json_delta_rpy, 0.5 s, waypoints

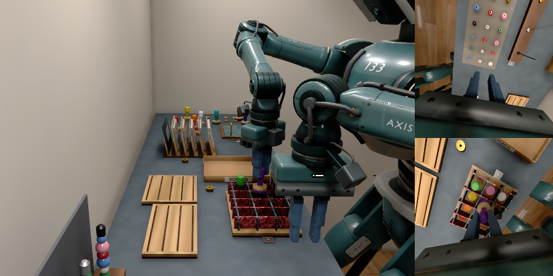R 342 26 107, -1 0 -100, -76 -66 0, 19. L 331 363 152, 1 0 -100, 100 1 1, 20. Base. Camera 495 853 466, -2 -95 -32, -100 2 2

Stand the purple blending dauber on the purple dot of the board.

{"right": {"position": {"x": -0.7, "y": -0.8, "z": -29.6}, "grip": 0.11}, "left": {"position": {"x": 0.0, "y": 0.0, "z": 0.1}}, "base": {"forward": -0.1, "left": -0.2, "turn_left": 0.0}}
